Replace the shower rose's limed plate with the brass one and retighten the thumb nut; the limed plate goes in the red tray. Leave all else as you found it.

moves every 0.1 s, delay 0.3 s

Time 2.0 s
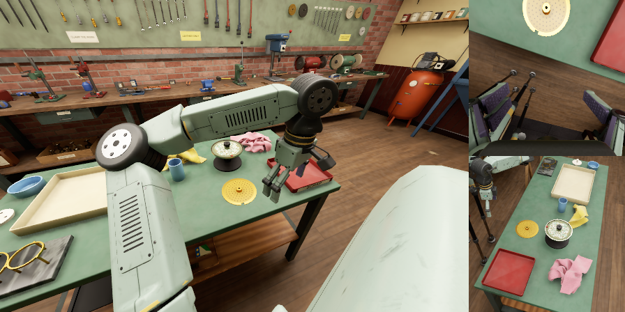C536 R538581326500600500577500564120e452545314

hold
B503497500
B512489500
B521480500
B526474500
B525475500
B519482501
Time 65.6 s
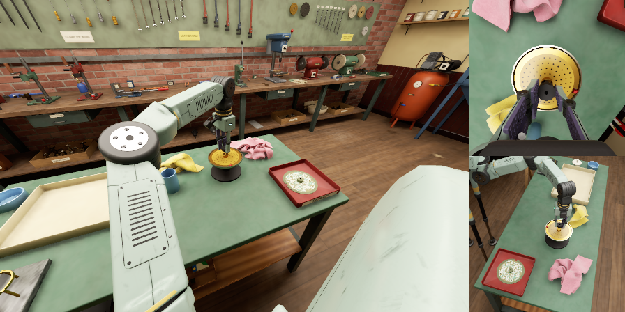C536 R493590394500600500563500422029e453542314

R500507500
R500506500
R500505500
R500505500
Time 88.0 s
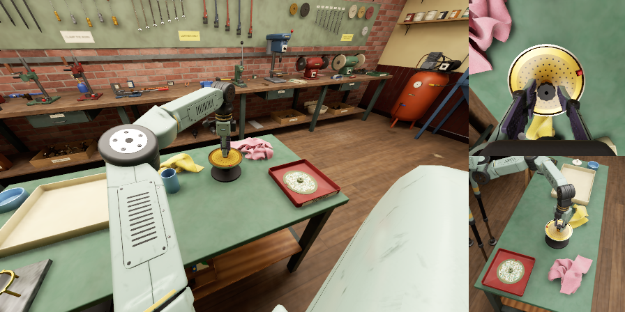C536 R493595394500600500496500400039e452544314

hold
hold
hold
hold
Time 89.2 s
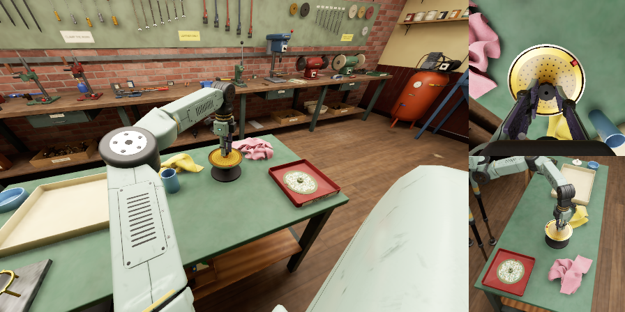C536 R493595394500600500455500411029e452546314

R500500500500551500500
R500500500500552500500
R500500500500552500500
R500500500500551500500
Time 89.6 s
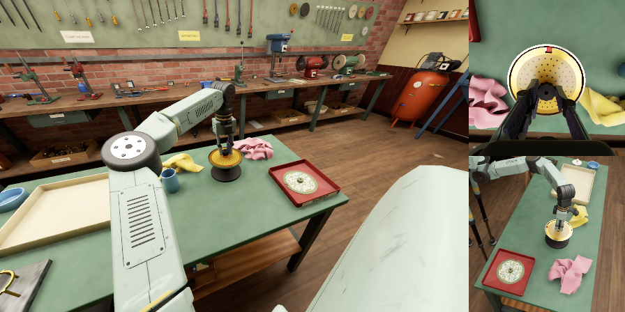C536 R493595394500600500405500468029e451549315

R500500500500552500500
R500500500500551500500
R500500500500552500500
R500500500500551500500
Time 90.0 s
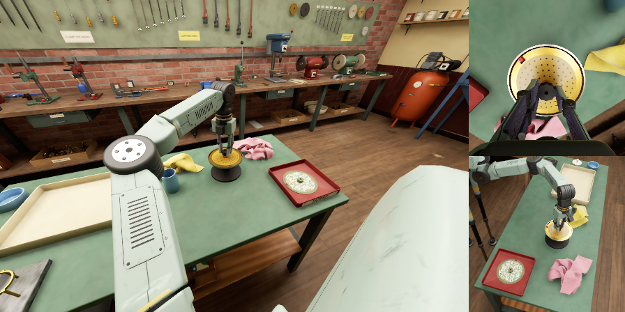C536 R493595394500600500411500545029e451551316

R500500500500551500500
R500500500500552500500
R500500500500551500500
R500500500500551500500
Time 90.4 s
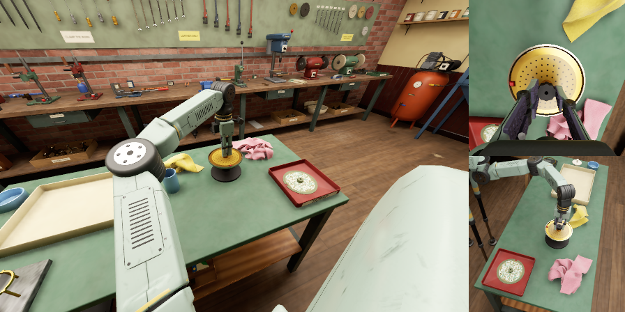C536 R493595394500600500469500595029e450554317

R500500500500553500500
R500500500500551500500
R500500500500551500500
R500500500500551500500
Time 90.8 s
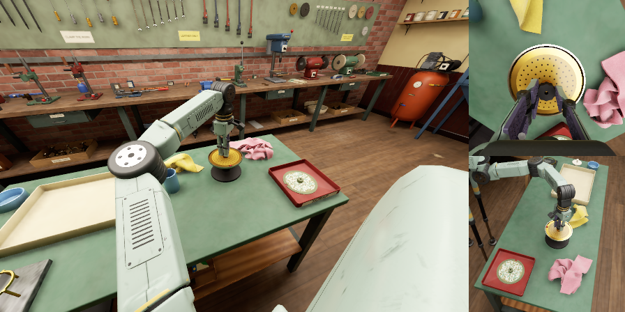C536 R493595394500600500545500589029e450556317

R500500500500552500500
R500500500500552500500
R500500500500551500500
R500500500500540500500
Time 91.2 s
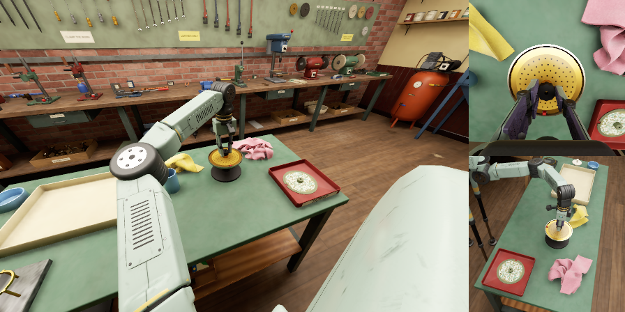C536 R493595394500600500595500532029e450557318

R500500500500520500500
hold
hold
R500500500500500500510
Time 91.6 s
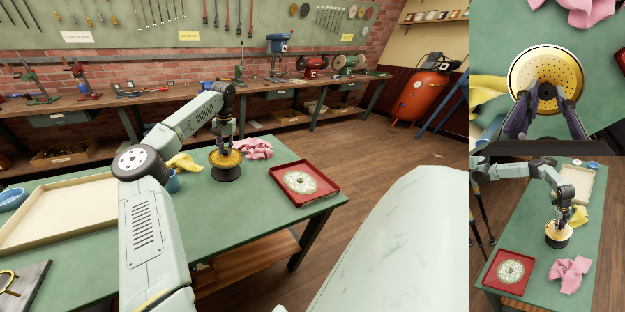C536 R493595394500600500592500461029e450558318

hold
hold
hold
R500500500500496500500
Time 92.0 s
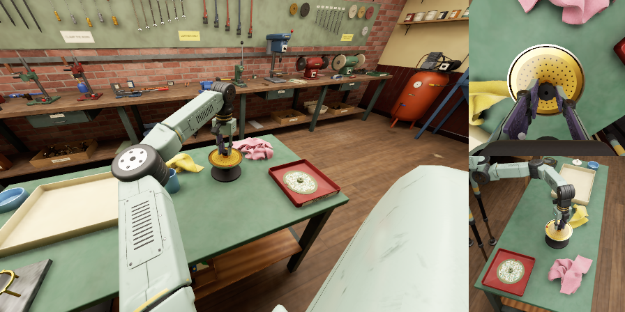C536 R493595394500600500590500457031e450558318

R500500500500478500500
R500500501500458500500
R500500501500449500500
R500500500500448500500e500488496
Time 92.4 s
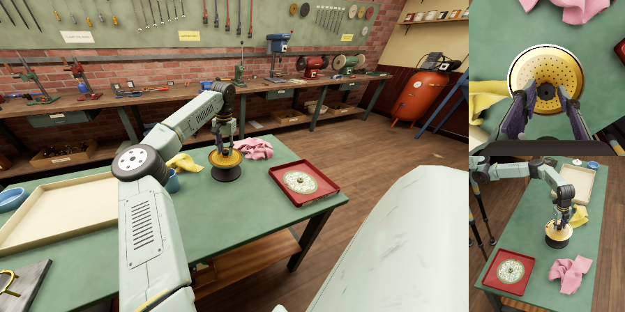C536 R493595394500600500591500459039e450558318

R500500500500447500500
R500499500500448500500
R500500500500448500500
R499500500500447500500
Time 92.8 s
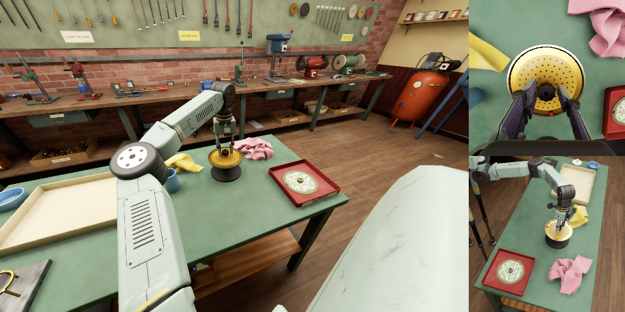C536 R493595394500600500596500529039e451555317

R499500500500448500500
R499500500500447500500
R500500500500448500500
R500500500500448500500
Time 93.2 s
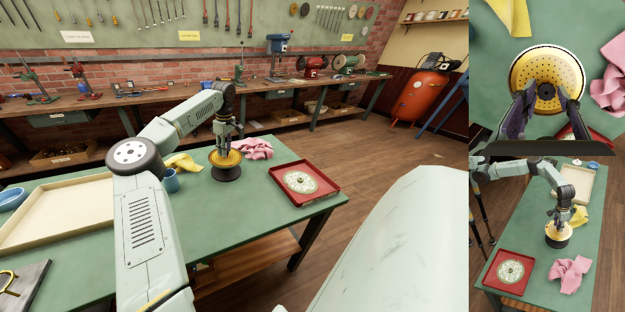C536 R493595394500600500547500588039e451552316

R500500500500448500500e500498499
R500499500500447500500
R500500500500448500500
R500500500500448500500
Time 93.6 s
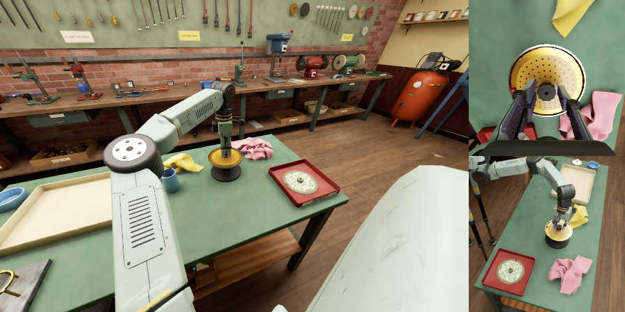C536 R493595394500600500470500595039e451550316

R499500500500448500500
R499500500500448500500
R500500499500448500500
R501500499500448500500
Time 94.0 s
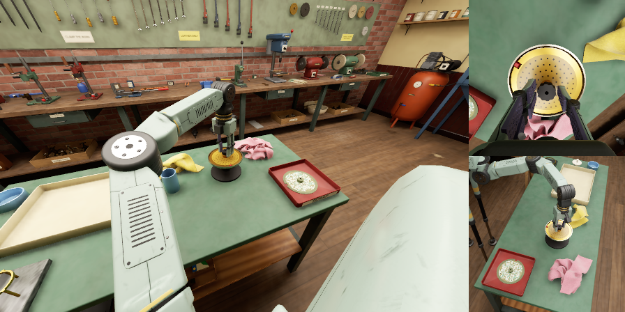C536 R493595394500600500411500545039e451548315

R500500500500448500500
R500499500500452500500
R500500500500470500500
R500500500500489500500
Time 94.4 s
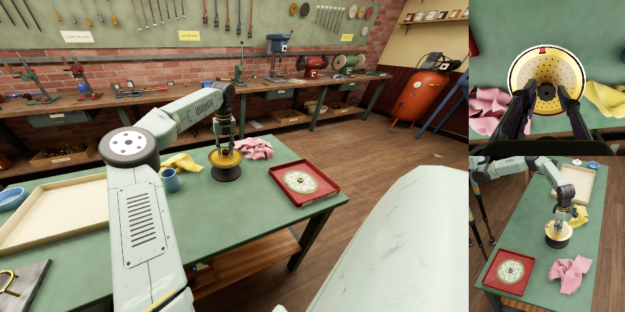C536 R493595394500600500406500467039e452545314

hold
R500500500500500500480
hold
hold
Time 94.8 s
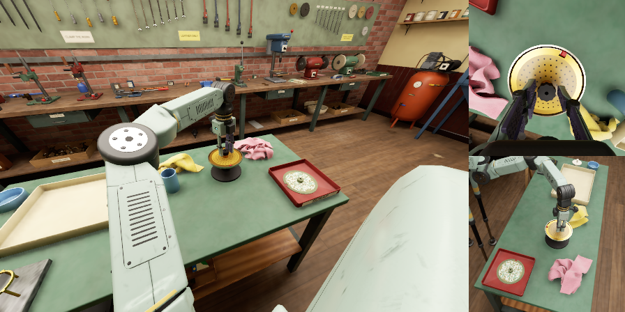C536 R493595394500600500431500428039e453543313

hold
hold
hold
hold
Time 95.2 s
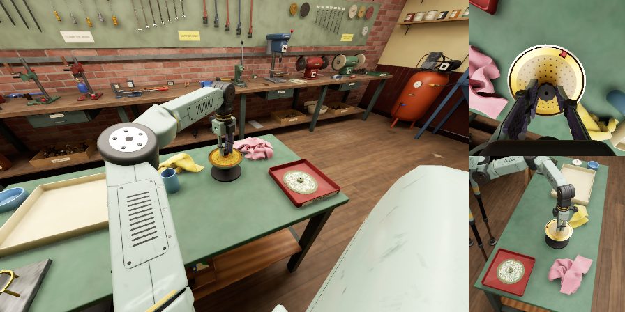C536 R493595394500600500431500428030e453543313

hold
R499500500500504500500
R499500500500522500500
R499500500500541500500
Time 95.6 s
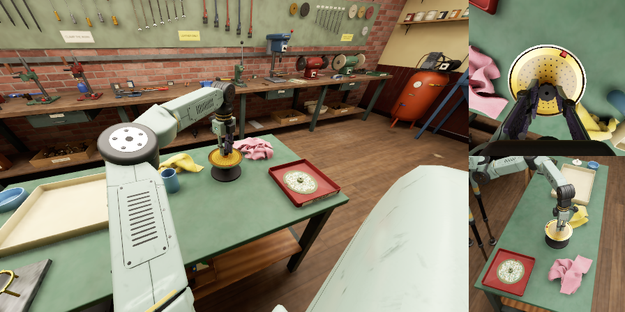C536 R493595394500600500431500428029e453543313

R500500500500550500500
R500500500500552500500
R499500500500552500500
R499500500500551500500
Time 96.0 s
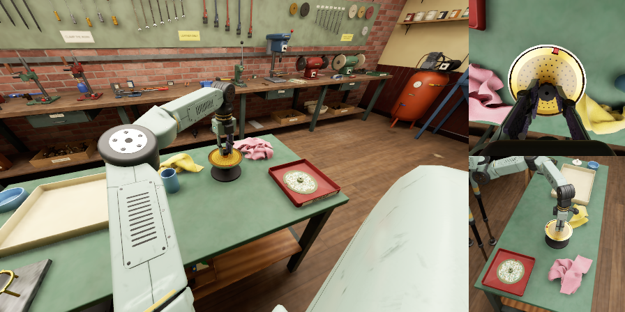C536 R493595394500600500412500453029e452545314

R500500500500551500500
R500500501500552500500
R500500501500552500500
R500500501500552500500
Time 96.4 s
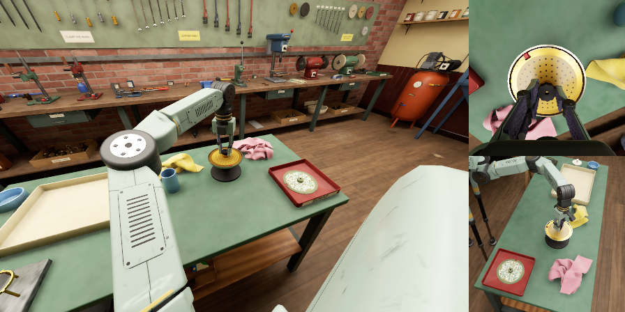C536 R493595394500600500404500529029e451548315

R500500501500552500500
R500500501500552500500
R500500501500553500500
R500500501500551500500
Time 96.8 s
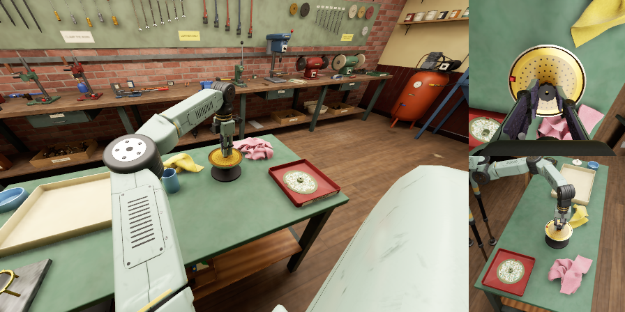C536 R493595394500600500454500589029e451551316

R501500500500552500500
R501500500500552500500
R501500500500553500500
R501500500500553500500
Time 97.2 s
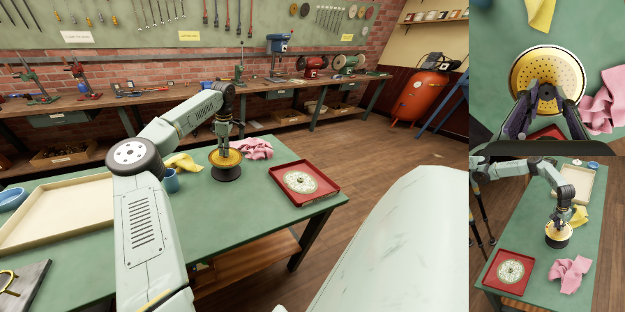C536 R493595394500600500530500596029e451553317

R501500500500552500500
R501500500500550500500
R501500500500546500500
R500500500500539500500
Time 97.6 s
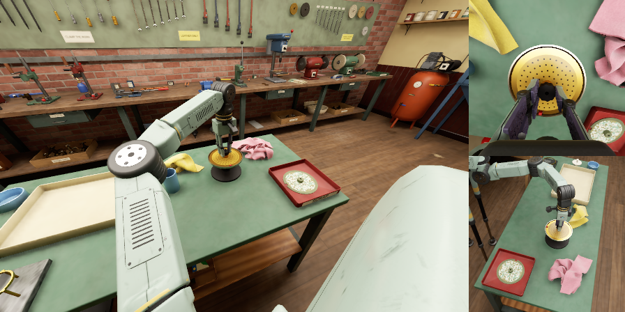C536 R493595394500600500589500545029e450555317

R500500500500533500500
R501500499500525500500
R501500499500516500500
hold
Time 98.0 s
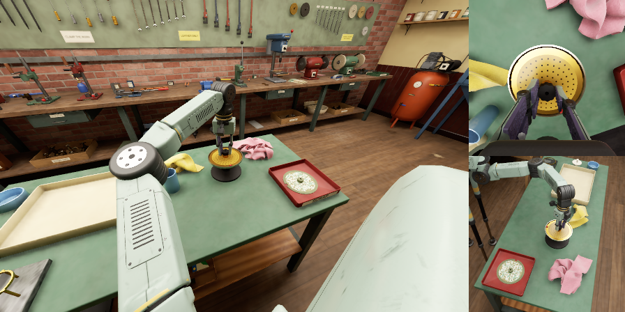C536 R493595394500600500598500480029e450557318

hold
R500500500500502500516
hold
hold
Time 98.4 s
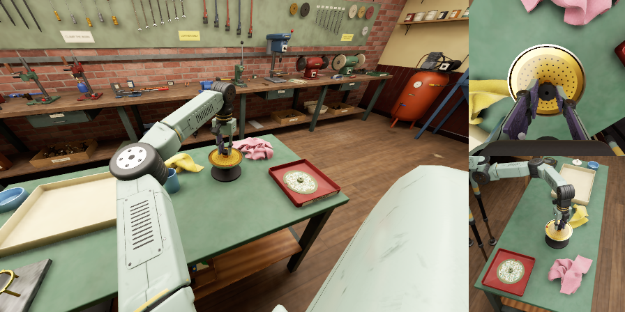C536 R493595394500600500591500459030e450557318

R500500500
hold
hold
R500498500
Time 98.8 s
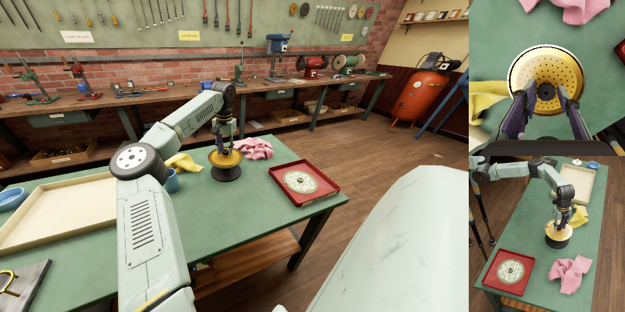C536 R493595394500600500591500458042e450557318

R500491500
R500482499500499500509
R500472493500496500500
R500466485500493500518
